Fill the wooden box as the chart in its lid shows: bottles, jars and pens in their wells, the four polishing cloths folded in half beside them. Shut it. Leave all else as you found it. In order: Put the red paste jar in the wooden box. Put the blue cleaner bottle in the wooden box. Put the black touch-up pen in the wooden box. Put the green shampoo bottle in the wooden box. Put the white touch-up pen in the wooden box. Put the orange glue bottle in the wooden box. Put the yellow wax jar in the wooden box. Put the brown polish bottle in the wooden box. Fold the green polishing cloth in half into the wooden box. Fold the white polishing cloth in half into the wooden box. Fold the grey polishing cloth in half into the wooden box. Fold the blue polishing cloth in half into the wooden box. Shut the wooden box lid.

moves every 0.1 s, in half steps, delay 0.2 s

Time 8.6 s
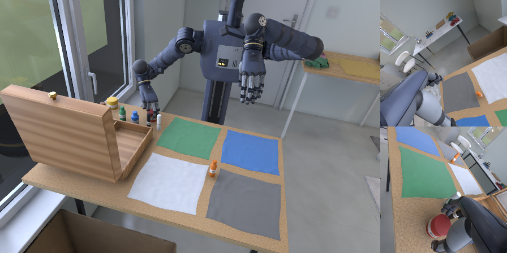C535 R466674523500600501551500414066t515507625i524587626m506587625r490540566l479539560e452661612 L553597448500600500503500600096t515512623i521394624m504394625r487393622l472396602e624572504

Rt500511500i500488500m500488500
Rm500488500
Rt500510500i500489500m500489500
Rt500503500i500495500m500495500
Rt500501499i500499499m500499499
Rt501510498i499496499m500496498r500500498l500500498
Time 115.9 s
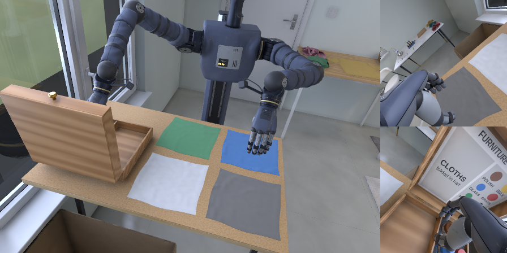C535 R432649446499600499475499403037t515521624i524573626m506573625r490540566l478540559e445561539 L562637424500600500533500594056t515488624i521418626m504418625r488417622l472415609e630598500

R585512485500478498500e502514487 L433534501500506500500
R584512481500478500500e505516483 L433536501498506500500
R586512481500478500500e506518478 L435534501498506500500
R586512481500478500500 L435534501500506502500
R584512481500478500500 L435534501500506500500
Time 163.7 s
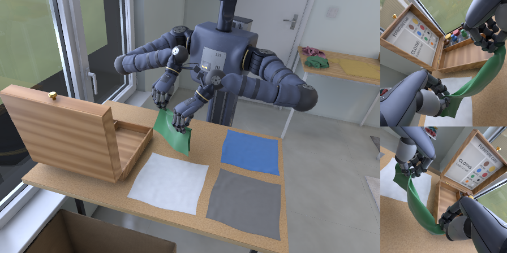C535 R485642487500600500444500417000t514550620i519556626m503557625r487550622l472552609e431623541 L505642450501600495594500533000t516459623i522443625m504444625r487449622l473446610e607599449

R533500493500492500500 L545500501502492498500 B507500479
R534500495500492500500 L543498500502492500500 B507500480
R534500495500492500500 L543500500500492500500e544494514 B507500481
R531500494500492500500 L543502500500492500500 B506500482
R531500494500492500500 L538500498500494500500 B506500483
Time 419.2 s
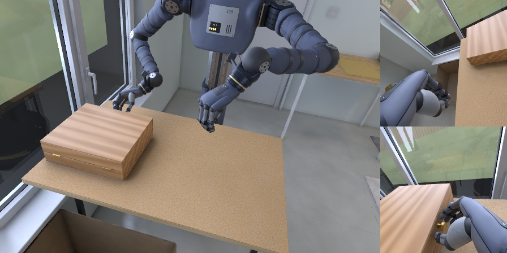C535 R433664503481564426403500525030t514524624i521568625m504569625r488569621l472570609e438607600 L523606408501600497594500533000t514460623i522452625m504451625r487449622l472447609e613565456

R498498500t500478500i502534497m500522500r500520500l500521498e515504511 Lt499541502i502453501m500459503r499457503l497464500
R499498504t500478500i502536493m500519501r500525500l500522495e515502515 Lt501548499i500453499m501452499r500456499l499459494
R502498510t500480499i501525494m500522500r500522500l500518493e514500518 Lt501534496i498468496r501469497l503471492
R505496515t500485499i499504501m500517500r500514500l500511495e515496522 Li498480495m500482496r501486497l503487494
R506492521t500490498i499492504m500511499r500507500e518494527 Lm500494498r501492498l503493497
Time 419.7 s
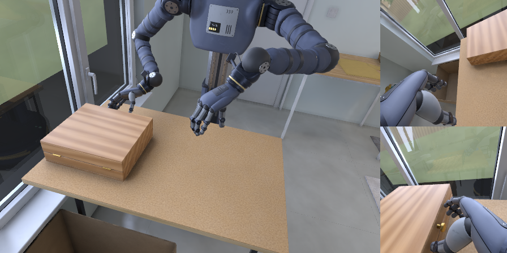C535 R433663504481564426403500524092t515497624i523614620m504596626r488599622l472599605e442607603 L523606407501600497594500533091t514508624i522404627m504400627r487401624l470406608e613565456

R507488525t500496499i499491504r500504500l500502499e523492534 Li500493498l501494497
R508486529502500500500e528490539 Lt501500500l500493496
R509484535504500499500e531486543
R508482539504500499500e533482544
R510480541504500499500e529478541
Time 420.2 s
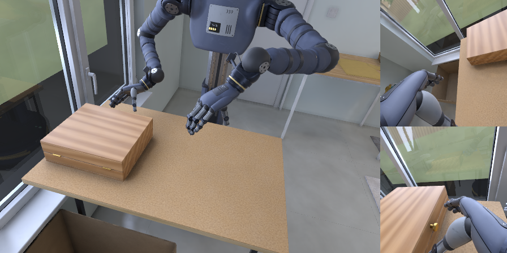C535 R435660511482565427403500524096t515488623i521606624m504607625r487607622l472604602e448605612 L523606408501600497594500533096t515513623i521394624m504394625r488393622l473398603e613565456

R510480541504500499500
R510480541504500499500
R508482539504500499500
R510484537504500499500
R509484535504500499500e496466521
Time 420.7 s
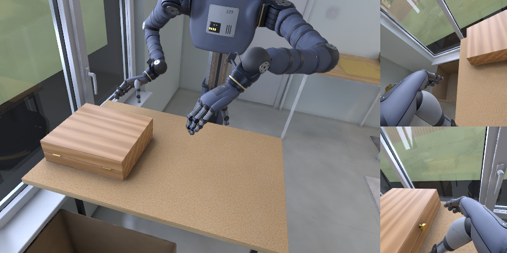C535 R438655522483569429403500524096t515488623i521606624m504607625r487607622l472604602e452596622 L523606408501600497594500533096t515512623i522394624m504394625r488393622l473398603e613565456

R508486529e495470517
R505490525502500500500e499476515
R504492520e500482512
R503492516502500500500e500484508
R504494511e499488504
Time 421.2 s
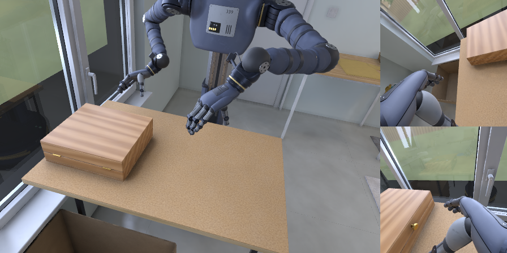C535 R440652530483570431403500524096t515488623i521606624m504607625r487607622l472604602e451589627 L523606408501600497594500533096t515512623i522394624m504394625r488393622l473397603e613565456

hold
R500500502
hold
hold
hold
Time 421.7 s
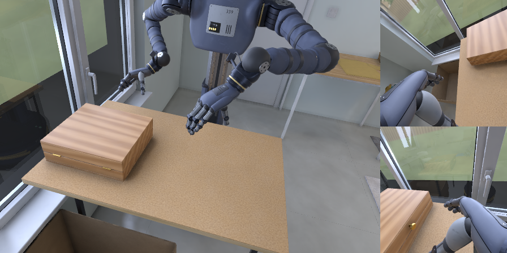C535 R440651532483571431403500524096t515488623i521606624m504607625r487607622l472604602e451587628 L523606408501600497594500533096t515512623i522394624m504394625r488393622l473397603e613565456

hold
hold
hold
hold
hold
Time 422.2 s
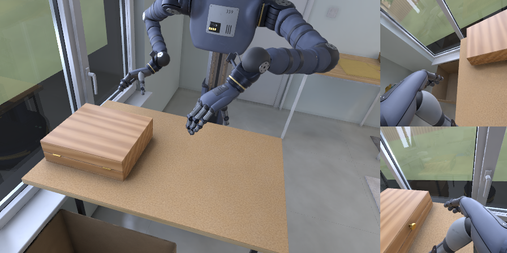C535 R440651532483571431403500524096t515488623i521606624m504607625r487607622l472604602e451587628 L523606408501600497594500533096t515512623i522394624m504394625r488393622l473397603e613565456

hold
hold
hold
hold
hold
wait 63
done
